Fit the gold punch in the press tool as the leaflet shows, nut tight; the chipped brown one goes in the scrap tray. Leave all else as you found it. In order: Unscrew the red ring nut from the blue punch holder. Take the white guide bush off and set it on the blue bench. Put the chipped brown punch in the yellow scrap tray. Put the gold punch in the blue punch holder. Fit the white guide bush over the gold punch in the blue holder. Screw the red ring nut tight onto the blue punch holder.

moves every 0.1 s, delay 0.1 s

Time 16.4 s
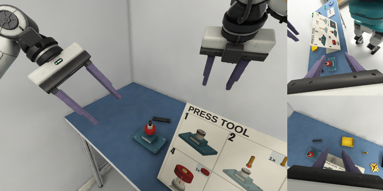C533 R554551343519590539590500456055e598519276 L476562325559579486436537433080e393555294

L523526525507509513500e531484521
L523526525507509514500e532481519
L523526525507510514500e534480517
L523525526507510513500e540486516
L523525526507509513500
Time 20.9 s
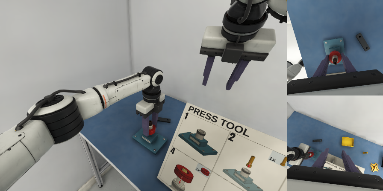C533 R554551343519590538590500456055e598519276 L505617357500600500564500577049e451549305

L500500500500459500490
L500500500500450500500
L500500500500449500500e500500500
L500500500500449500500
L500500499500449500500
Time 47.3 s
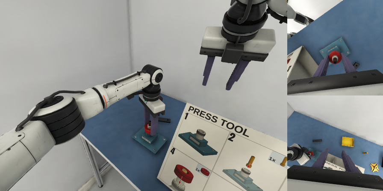C533 R554551343519590538590500456055e598519276 L505616358500600500439500579049e451549304

L500500499500446500500
L500500499500446500500
L500500499500446500500
L500500499500447500500e500499501
L501500499500447500500
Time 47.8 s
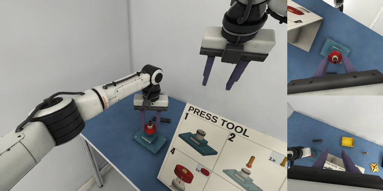C533 R554551343519590538590500456055e598519276 L505616358500600500401500489049e451550304

L501500499500446500500
L501499499500446500500
L501498499500446500500
L501498499500446500500
L501497499500447500500e502497501
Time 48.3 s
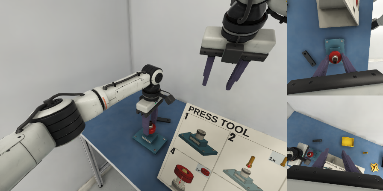C533 R554551343519590538590500456055e598519276 L505615357500600500459500409049e451552304

L501498500499447500500
L501499500500446500500
L500500500500450500500
L499500500500469500500
L499500500
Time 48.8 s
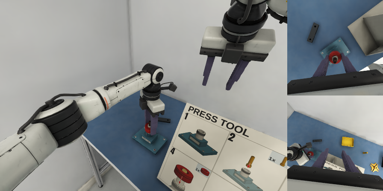C533 R554551343519590539590500456055e598519276 L505615357500600500544500410049e452552304

hold
hold
Re500495498
Re502486493
Re502480490
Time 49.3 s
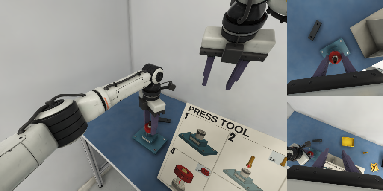C533 R554551343519590538590500456055e598516275 L505615357500600500545500410049e452552304

Re501478489
Re500478488
Re498478488
Re497479488
hold
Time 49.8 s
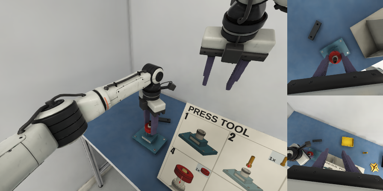C533 R554551343519590538590500456055e597504269 L505615357500600500544500410049e452552304

hold
hold
hold
hold
L500488500
L500476500
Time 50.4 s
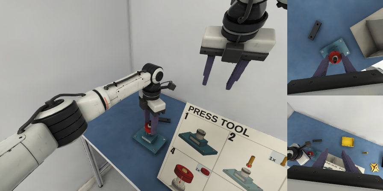C533 R554551343519590539590500456055e597503268 L505614357500600500545500410049e452551304

L500471501
L499470501e500482500
L497470501501500500500e496481502
L493471503501501500500
L483473507502504500500
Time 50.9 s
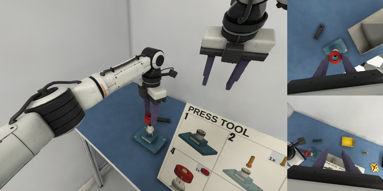C533 R554551343519590538590500456055e597503268 L504598358500600501544501410049e451542305

R498502501500500500495 L473474512504507501500
R489508506 L463476517507510501500
R479517512 L457478520508511501500
R471525517 L455480521507512501500
R465529519e470506521 L455480521507512502500
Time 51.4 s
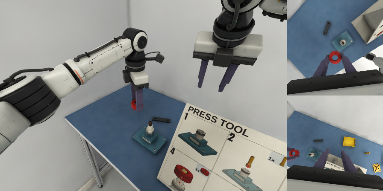C533 R548556346519590538590500456050e591505274 L486585367500599512529512405049e433538307

R463531520501500500500 L456479521508512502500
R463531520 L456478521508512502500e467489494
R462532519 L456479521508511501500
R462533516501500500500 L457480520507511501500
R461534511 L464483517506509501500
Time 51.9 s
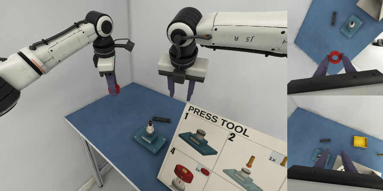C533 R528574357520590538589500455050e571512286 L461573379502596527506526404049e416533304

R462534506 L474487513505507501500
R462535500501500500500 L486493507503504501500
R464534496
R474531495
R487525497
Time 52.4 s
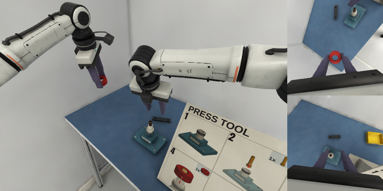C533 R507592359520590539589499455050e555522291 L452569384504595532497532405049e412533303

R495514499
R498504500
hold
R500500500
R501501500500500500494
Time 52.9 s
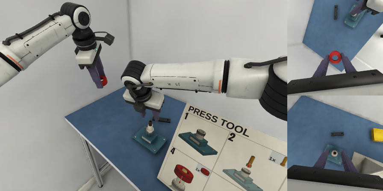C533 R505598358520590539589500455050e554524292 L452569384504595532497532405049e412533303

R501509500
R500517500
R500522500
R500524500
R500522501
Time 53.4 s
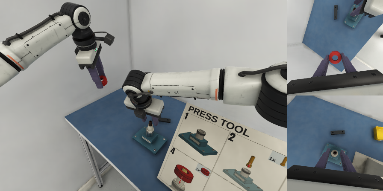C533 R505607358520590539589500455044e553529292 L452569384503595532497532405049e412533303

R500518500
R501510500
hold
hold
R500500500500500500460
R500500500500500500460
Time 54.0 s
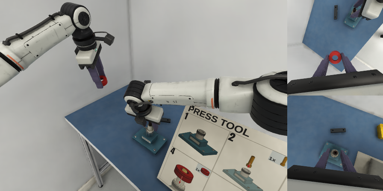C533 R506612359520590539589500455044e553532293 L452569384504595532497532405049e412533303

R500500500500500500460
hold
R499499500500500500461
hold
R500498500
R500491500
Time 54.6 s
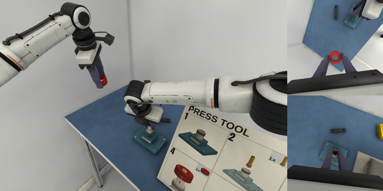C533 R505612359520590539589500455021e553531293 L452569384504595532497532405049e412533303

R500482500
R500477500
R501477500
R500478499
R500481500
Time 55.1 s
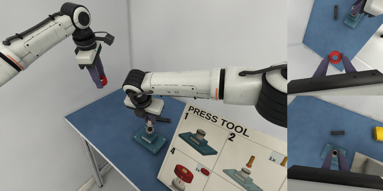C533 R505601359520590539589500455021e554526292 L452569384504595532497532405049e412533303

R500489500
hold
hold
hold
R495501487e501493498
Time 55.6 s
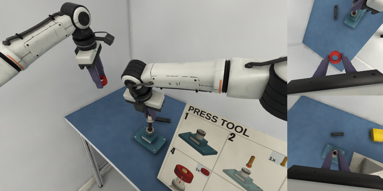C533 R505597359520590539589500455021e554524292 L452569384504595532497532405049e412533303

R489505474
R486517468
R485529467
R484537468
R485539470
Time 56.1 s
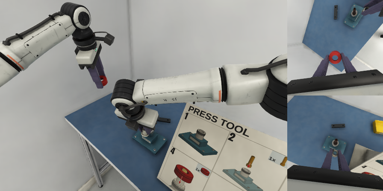C533 R497609342520590540589500455021e551525292 L452569384503595532497532405049e412533303

R489538476
R492536484
R496532492
R499527498
R500517500
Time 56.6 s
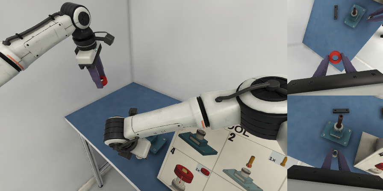C533 R494627335520590539589499455021e547535293 L452569384503595532497532405049e412533303

R500509500
hold
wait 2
R500500500500500500523
hold
hold
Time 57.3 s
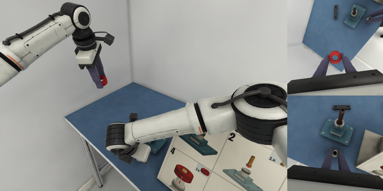C533 R494630335520590539589500455021e546537293 L452569384504595532497532405049e412533303

hold
hold
hold
R500493500
R500480500
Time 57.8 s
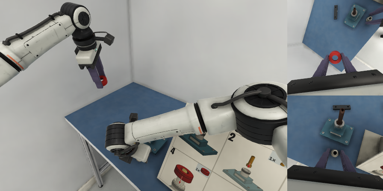C533 R494629335520590539589500455044e546536293 L452569384504595532497532405049e412533303

R502470504500500500494
R505466510
R509466519
R513465528
R516465534
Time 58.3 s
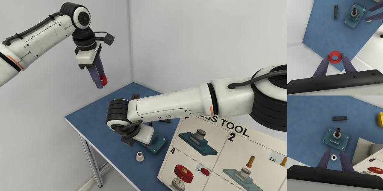C533 R498611343520590539589500455038e552527292 L452569384504595532497532405049e412533303

R517466536
R516477533
R512496527
R508513517
R503523507
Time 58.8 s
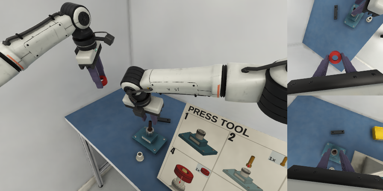C533 R505603358520590539589499455038e554527292 L452569384503595532497532405049e412533303

R500520502
R500510500
hold
hold
R500500500500500500462
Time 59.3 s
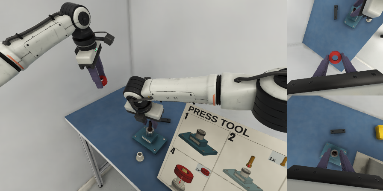C533 R505609359520590539589500455038e553530293 L452569384504595532497532405049e412533303

hold
hold
hold
hold
hold
R500496500
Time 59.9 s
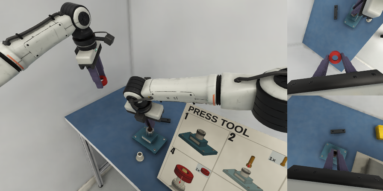C533 R505609359520590539589500455013e553530293 L452569384504595532497532405049e412533303

R500490500e499492499
R500486500
R500486500
R500490500
R500495500
